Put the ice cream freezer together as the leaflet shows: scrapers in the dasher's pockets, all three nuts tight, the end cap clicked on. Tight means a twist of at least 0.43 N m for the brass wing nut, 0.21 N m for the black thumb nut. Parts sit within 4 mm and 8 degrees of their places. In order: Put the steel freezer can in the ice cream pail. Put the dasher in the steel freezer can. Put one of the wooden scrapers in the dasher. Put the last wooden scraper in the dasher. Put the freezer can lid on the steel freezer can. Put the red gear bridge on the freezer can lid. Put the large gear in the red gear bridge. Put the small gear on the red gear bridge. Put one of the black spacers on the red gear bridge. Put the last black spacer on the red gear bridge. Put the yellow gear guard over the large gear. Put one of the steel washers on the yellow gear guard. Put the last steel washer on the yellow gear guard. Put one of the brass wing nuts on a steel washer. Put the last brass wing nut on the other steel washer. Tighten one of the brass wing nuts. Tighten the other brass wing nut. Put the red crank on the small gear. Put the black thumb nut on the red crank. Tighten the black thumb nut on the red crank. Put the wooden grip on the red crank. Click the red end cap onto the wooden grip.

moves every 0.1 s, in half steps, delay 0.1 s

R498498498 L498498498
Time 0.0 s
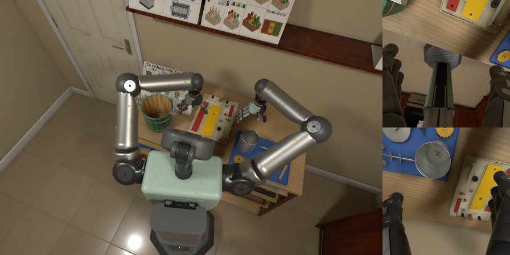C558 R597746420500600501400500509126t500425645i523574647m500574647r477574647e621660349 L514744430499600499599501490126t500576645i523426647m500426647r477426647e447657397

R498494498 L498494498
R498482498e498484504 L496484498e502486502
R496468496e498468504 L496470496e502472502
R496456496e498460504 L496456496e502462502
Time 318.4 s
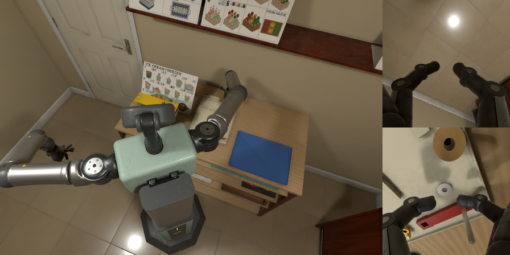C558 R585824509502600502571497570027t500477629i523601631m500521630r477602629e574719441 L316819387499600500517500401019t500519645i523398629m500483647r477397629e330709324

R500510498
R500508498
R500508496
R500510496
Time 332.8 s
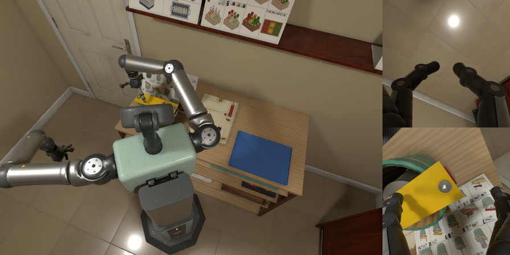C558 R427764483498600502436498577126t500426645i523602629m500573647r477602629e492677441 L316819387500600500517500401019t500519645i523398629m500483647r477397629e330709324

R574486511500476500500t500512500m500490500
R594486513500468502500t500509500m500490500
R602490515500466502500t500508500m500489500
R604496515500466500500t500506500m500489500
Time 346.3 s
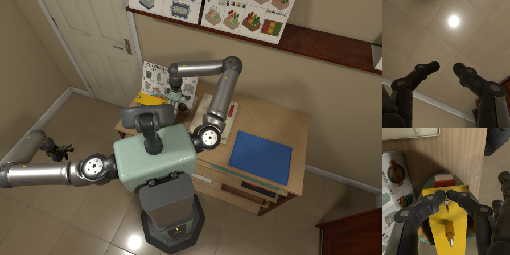C558 R488768458497600493464493407000t500491644i523579645m500507646r477579645e558672441 L316819387499600500517500401019t500519645i523398629m500483647r477397629e330709324

R502498498
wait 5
Rt500504499m500494498
Rt500501500m500499500
Rt500499500m500501500
hold
Rt500499499m500501499
Rt500499500m500501500
Rt500495500i500502499m500506500r500502499
R504498498t500494500i500512494r500512494
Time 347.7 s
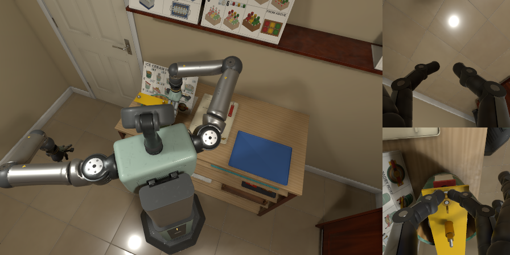C558 R488767458497600493464493407004t500488645i523579645m500510647r477579644e558672441 L316819387499600500517500401019t500519645i523398629m500483647r477397629e330709324

Rt500495500i500517491r500517490
Rt500498500i500516490r500516490
Ri500511492r500512491
Ri500508493r500509493
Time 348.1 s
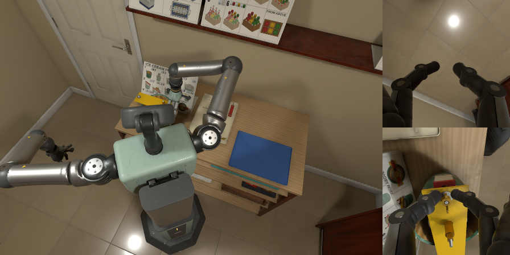C558 R488767458497600493464493407013t500484645i523596635m500514647r477596634e558672441 L316819387499600500517500401019t500519645i523398629m500483647r477397629e330709324

Ri500506495
hold
Rr500501499
R502478500i500501499
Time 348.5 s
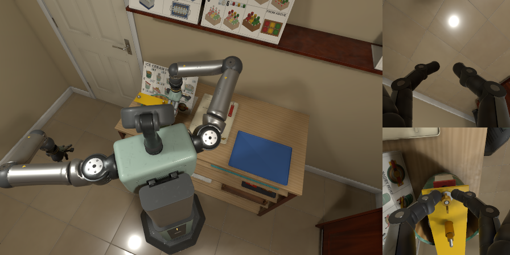C558 R488767458497600493464493407013t500484645i523602630m500515647r477602630e558672441 L316819387499600500517500401019t500519645i523398629m500483647r477397629e330709324

R502442500
R502436498
R504466496
hold
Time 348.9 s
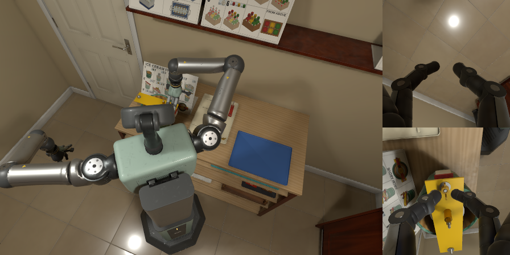C558 R488757458497600493464493407013t500484645i523603629m500515647r477602629e559668439 L316819387499600500517500401019t500519645i523398629m500483647r477397629e330709324

hold
hold
hold
B500501499
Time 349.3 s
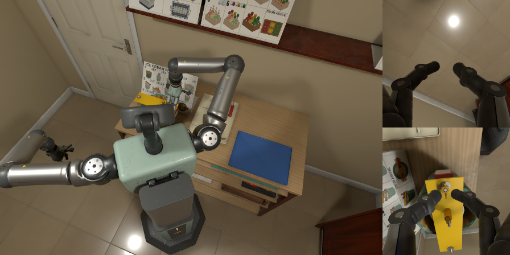C558 R488757458497600493464493407013t500484645i523603629m500515647r477603629e559668439 L316819387499600500517500401019t500519645i523398629m500483647r477397629e330709324

B502507493
B504518482
B508531469
B511542458
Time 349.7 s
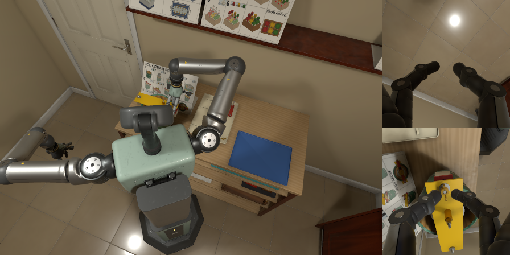C558 R489757457496600493460492409013t500484645i523603629m500515647r477603629e557668434 L313818395499600500512500401019t500519645i523398629m500483647r477397629e322709332

B513550451
B514554446
B515555444
B514552447
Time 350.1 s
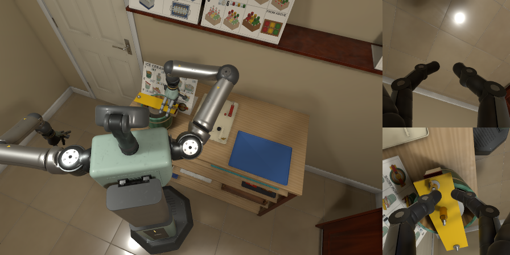C558 R483757452496600494445493416013t500484645i523603629m500515647r477603629e548668419 L299820420500600500496500400019t500519645i523398629m500483647r477397629e300709356

B513547451
B511539459
B507529471
B504516484
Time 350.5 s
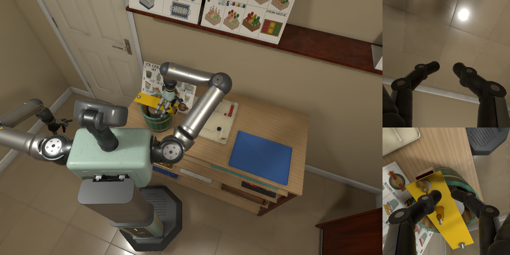C558 R480757450495600494435493424013t500484645i523603629m500515647r477603629e541668408 L293820441500600500483500401019t500519645i523398629m500483647r477397629e286709377

hold
hold
hold
hold
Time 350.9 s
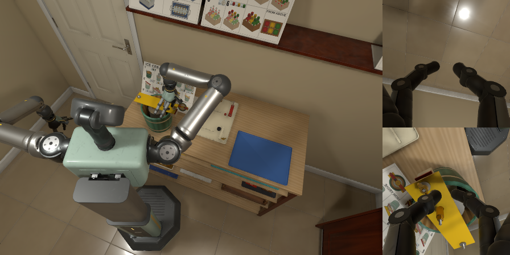C558 R481757449495600495435492425013t500484645i523603629m500515647r477603629e540668407 L294819442499600500482500402019t500519645i523398629m500483647r477397629e285709378

hold
hold
hold
hold
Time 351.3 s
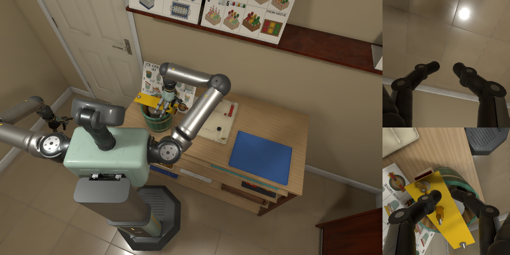C558 R480757450495600495435493425013t500484645i523603629m500515647r477603629e540668408 L293819442500600500482500402019t500519645i523398629m500483647r477397629e285709378

hold
hold
R530512492500496500500
R560526487500492500500
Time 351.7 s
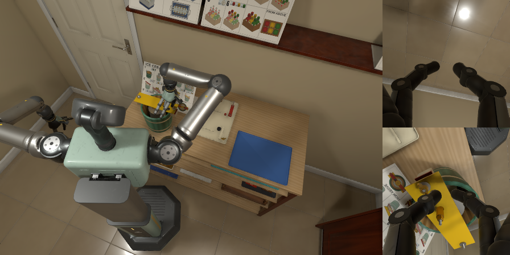C558 R482758449495600495436493424013t500484645i523603629m500515647r477603629e541668407 L293819442500600500482500402019t500519645i523398629m500483647r477397629e285709378

R582538485500488500500
R594544485500488500500
R592550485500488500500e546534465
R590558485500486500500e542534465
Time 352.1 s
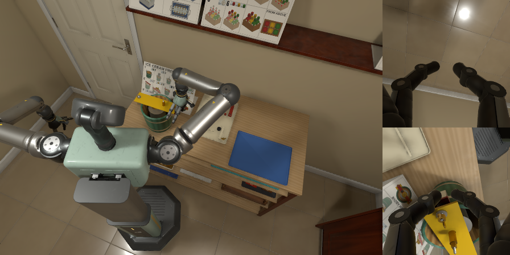C558 R501768447495600494443492418013t500484645i523603629m500515647r477603629e553676399 L294819442500600500482500402019t500519645i523398629m500483647r477397629e285709378

R584560489500486500500e536536470
R584564489500486500500e534540472
R584564485502488498500e532538470
R586562481502488498500e532546468
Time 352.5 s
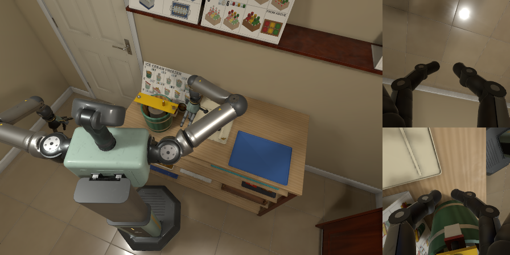C558 R520782444496600494452492413013t500484645i523603629m500515647r477603629e561685391 L294819442500600500482500402019t500519645i523398629m500483647r477397629e285709378

R588560481500486500500e532556466
R588558479500486500500e530554462
R588554481502486500500e524550464
R590554481502486498500e520548466
